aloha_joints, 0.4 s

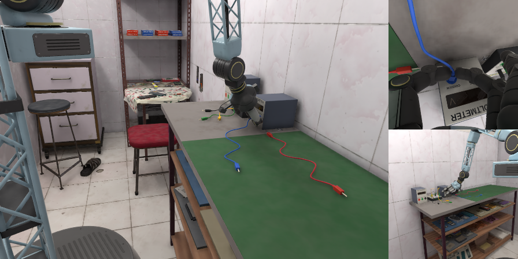R joints 40 59 12 111 149 23 110, 726 -281 886, 61 2 -79, 33 90 27, 5, tips 0 -16 156, 30 95 176, 0 12 159, -30 103 173. Torso joints 686. Camera -100 -922 1242, 58 72 -37, 78 -62 2
[0.695, 1.034, 0.206, 1.941, 2.601, 0.410, 1.928, 0.03, 0.000, -0.016, 0.156, 0.030, 0.095, 0.176, 0.000, 0.012, 0.159, -0.030, 0.103, 0.173, 0.686]

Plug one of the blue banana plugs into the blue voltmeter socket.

[0.696, 1.039, 0.211, 1.922, 2.596, 0.397, 1.932, 0.00, 0.000, -0.005, 0.151, 0.030, 0.095, 0.176, 0.000, -0.007, 0.147, -0.030, 0.098, 0.175, 0.686]
